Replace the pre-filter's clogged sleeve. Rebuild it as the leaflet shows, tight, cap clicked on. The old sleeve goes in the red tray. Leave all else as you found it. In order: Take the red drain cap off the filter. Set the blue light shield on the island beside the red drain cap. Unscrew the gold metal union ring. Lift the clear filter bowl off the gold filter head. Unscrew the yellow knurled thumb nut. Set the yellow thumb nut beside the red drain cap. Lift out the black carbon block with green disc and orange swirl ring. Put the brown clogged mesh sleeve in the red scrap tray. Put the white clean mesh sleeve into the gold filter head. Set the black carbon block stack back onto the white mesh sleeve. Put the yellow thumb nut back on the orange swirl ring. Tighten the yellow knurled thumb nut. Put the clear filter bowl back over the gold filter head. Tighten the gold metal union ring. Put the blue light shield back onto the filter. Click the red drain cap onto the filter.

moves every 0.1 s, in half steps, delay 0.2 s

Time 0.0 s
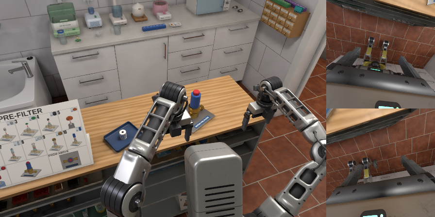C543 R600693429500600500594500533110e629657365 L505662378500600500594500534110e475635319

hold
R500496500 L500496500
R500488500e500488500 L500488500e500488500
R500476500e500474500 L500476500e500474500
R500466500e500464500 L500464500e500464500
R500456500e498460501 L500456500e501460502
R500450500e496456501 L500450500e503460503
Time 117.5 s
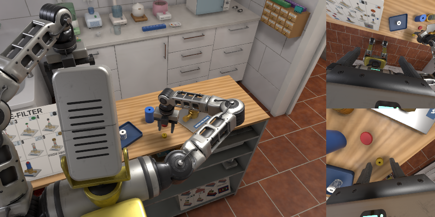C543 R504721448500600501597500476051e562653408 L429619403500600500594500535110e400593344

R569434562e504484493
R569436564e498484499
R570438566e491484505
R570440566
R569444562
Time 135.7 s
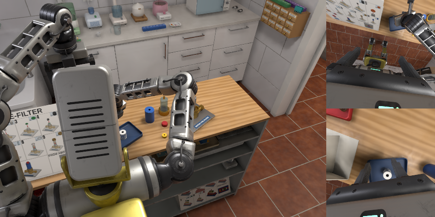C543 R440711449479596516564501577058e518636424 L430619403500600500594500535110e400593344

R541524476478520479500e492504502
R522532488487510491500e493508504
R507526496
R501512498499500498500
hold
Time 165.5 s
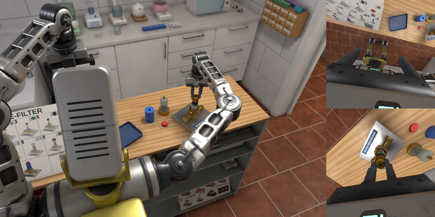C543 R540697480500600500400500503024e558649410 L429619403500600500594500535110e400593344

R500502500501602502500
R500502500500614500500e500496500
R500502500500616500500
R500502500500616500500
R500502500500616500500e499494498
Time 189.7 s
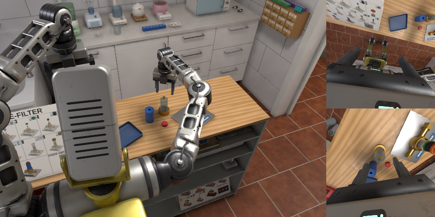C543 R501698489500600500597500477068e533646424 L429619403500600500594500535110e400593343

R500500500
hold
hold
R500516500
R500536500
R500554500
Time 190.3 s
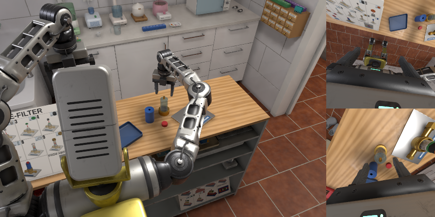C543 R501699489500600500597500477068e533647424 L429619403500600500594500535110e400593344

R500564500
R500562500
R500550500
R500530500
R500514500
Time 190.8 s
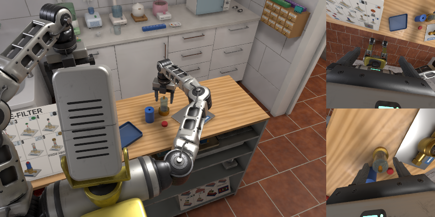C543 R501714489500600500597500477068e534653425 L429619403500600500594500535110e400593344

hold
hold
R500498500500500500469
hold
R500500500
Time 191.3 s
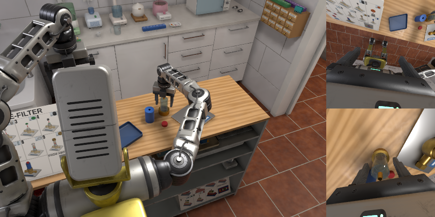C543 R501718489500600500597500477068e535655425 L429619403500600500594500535110e400593344

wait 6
R500498500
R500496500e496488501
R500484500e499486498
R498468501
R500444500
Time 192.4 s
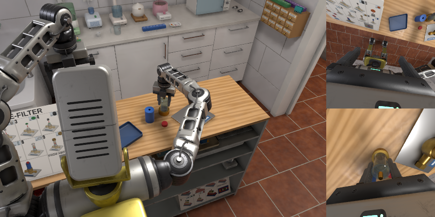C543 R501718489500600500597500477041e534654425 L429619403500600500594500535110e400593344

R500420500
R504410499
R512412497500498500500
R526416495500494500500e507462488
R539422492500492500500
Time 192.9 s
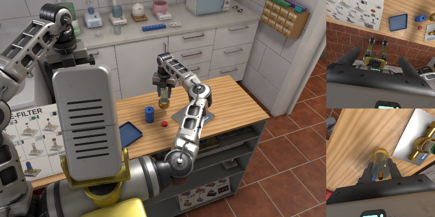C543 R501701489500600500597500477041e534648424 L429619403500600500594500535110e400593344

R561428488500490500500
R580438483500486500500
R594450481500484500500
R596462480499482498500
R588476481499484498500
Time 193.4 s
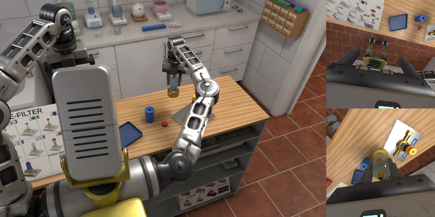C543 R515681485500600500599500486041e541640419 L429619403500600500594500535110e400593344

R574484484500486500500e537498476
R555494489500490500500e526498481
R539504492500494500500
R523514494500496500500
R512520497500498500500
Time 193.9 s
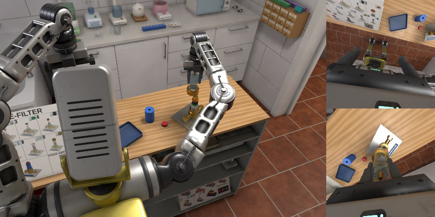C543 R537674480500600500600500500041e552639413 L430619403500600500594500535110e400593344

R504514499
hold
hold
hold
hold
R498504501
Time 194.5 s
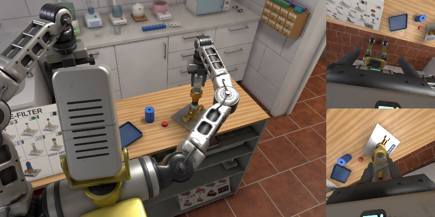C543 R540678479500600500600500502041e555642411 L429619403500600500594500535110e400593344

R496514501
R498524501
R500532500
R500540500
R501544498
R499550498
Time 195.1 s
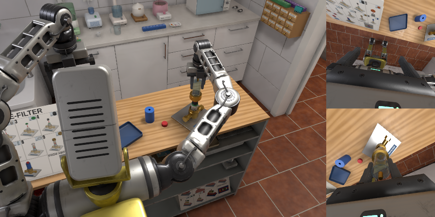C543 R540683480500600500600500502041e556644411 L429619403500600500594500535110e400593344

R500552500
R500546500
R500536500e504508499
R500524500
R499514502
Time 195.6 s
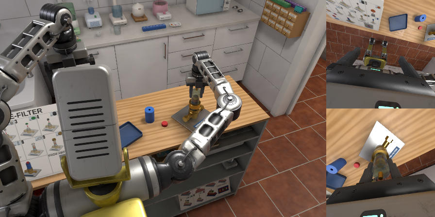C543 R540697480500600500600500502041e559649410 L429619403500600500594500535110e400593344

R498508499
R497504497
R501504496
R503506495
R504506499
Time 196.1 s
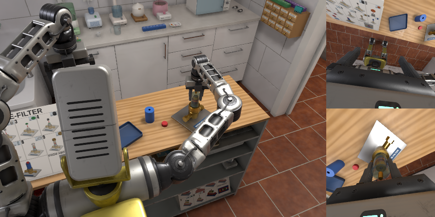C543 R540701480500600501600500502041e559650410 L429619403500600500594500535110e400593343

R505506503
R501508504
R499510502
R498512501
R500516500499500498500
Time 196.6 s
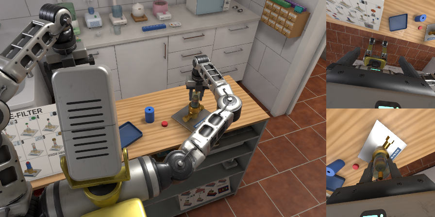C543 R540701480499600500600501502041e559650410 L429619403500600500594500535110e400593343

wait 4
R500514500
R500512500
R501510502
R502508501
R502506499
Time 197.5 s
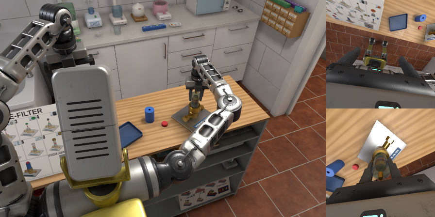C543 R540701480500600500600500502041e559650410 L429619403500600500594500535110e400593343

R501506498
hold
R499506498
R497506497
R498508499
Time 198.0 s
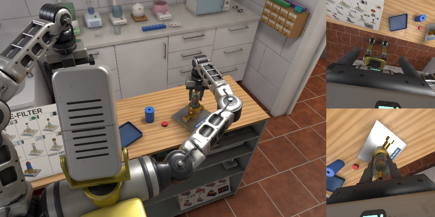C543 R540701480500600501600500502041e559650410 L429619403500600500594500535110e400593344

R498506501
hold
R499506502
R499508502
R501508502
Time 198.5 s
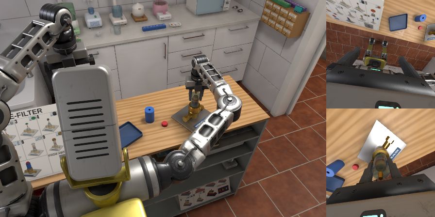C543 R540701480500600500600500502041e559650410 L429619403500600500594500535110e400593344

R503506503
hold
R502506501
R502502499
R502502499
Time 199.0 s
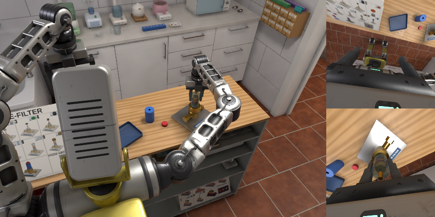C543 R540701480500600499600500502041e558650411 L429619403500600500594500535110e400593343

R502504501
R501504502
R500504500
R500506500
hold
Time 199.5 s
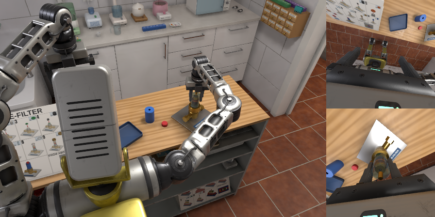C543 R540702480500600500600500502041e559650410 L429619403500600500594500535110e400593344

R500504500
hold
R500506500
R500508500
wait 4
R501500502
hold
hold
hold
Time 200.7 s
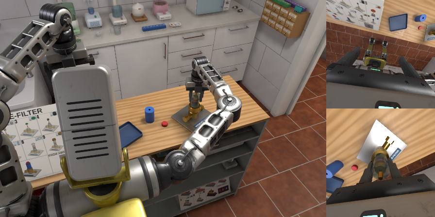C543 R540703480500600500600500502041e559651410 L429619403500600500594500535110e400593343

hold
R500502500500500500539
hold
hold
hold
hold
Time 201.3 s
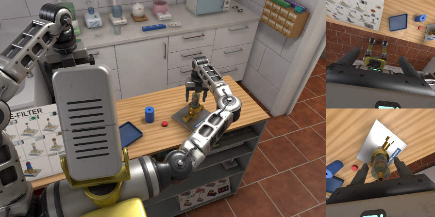C543 R540703480500600499600500502080e559651410 L429619403500600500594500535110e400593344

R500500500506490500500
R501500502515478502500
R501500502522462504500
R499502502529450507500
R498502501532444510500
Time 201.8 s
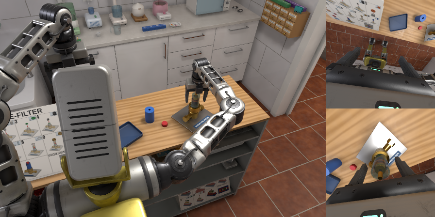C543 R540703480499600507599500514080e561652408 L429619403500600500594500535110e400593344

R498500501531442515500
R498502501530442519500
R498502501527442522500
R498500501525440524500
R496500501522440527500
